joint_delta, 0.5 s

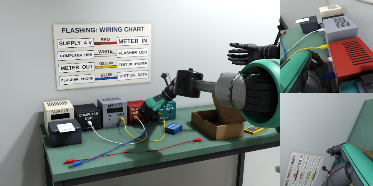R joints 117 47 -86 138 -153 74 17, 503 5 377, 61 79 11, 75 -53 -39, 96, tips 15 -12 123, 21 106 124, 4 106 125, -13 107 122, -28 104 102. L joints 99 19 -104 48 -129 85 -35, 738 291 46, 46 11 -88, 16 -99 -4, 9, tips 12 -30 106, 18 -65 109, 7 -45 63, -10 -43 56, -22 -42 50. Torso joints 174. Base. Camera -613 847 527, 90 -35 -25, -36 -93 0

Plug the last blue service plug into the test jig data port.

R500501500500500500500500 L554704498802501593583499t505500500i500501499m500502510r500503509l501502508 B500500500
